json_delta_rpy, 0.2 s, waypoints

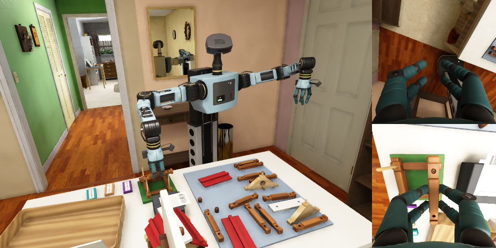R 311 -627 123, 0 0 -100, 96 -27 0, 13, tips 19 -15 130, 19 14 131, -19 14 131, -19 -15 130. L 466 294 302, 0 0 -100, 0 -100 0, 27, tips 19 22 131, 19 -22 131, -19 -22 131, -19 22 131. Base. Camera 1081 -997 674, -76 54 -36, 59 80 -5

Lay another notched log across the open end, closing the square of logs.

{"right": {"position": {"x": -0.1, "y": -0.4, "z": -24.6}, "rotation": {"roll": -0.1, "pitch": -0.4, "yaw": 0.0}, "grip": 0.00, "thumb": {"thumb_x": 0.0, "thumb_y": 29.0, "thumb_z": -16.1}, "index": {"index_x": 0.0, "index_y": -43.6, "index_z": -34.8}, "middle": {"middle_x": 0.0, "middle_y": -42.6, "middle_z": -34.3}, "ring": {"ring_x": 0.0, "ring_y": 42.9, "ring_z": -32.0}}, "left": {"position": {"x": -0.4, "y": 0.1, "z": 0.2}, "thumb": {"thumb_x": 0.0, "thumb_y": 0.2, "thumb_z": 0.1}, "index": {"index_x": 0.0, "index_y": -0.1, "index_z": -0.5}, "middle": {"middle_x": 0.0, "middle_y": -0.4, "middle_z": -0.3}, "ring": {"ring_x": 0.0, "ring_y": 0.4, "ring_z": -0.3}}, "base": {"forward": -0.1, "left": 0.1, "turn_left": 0.0}}
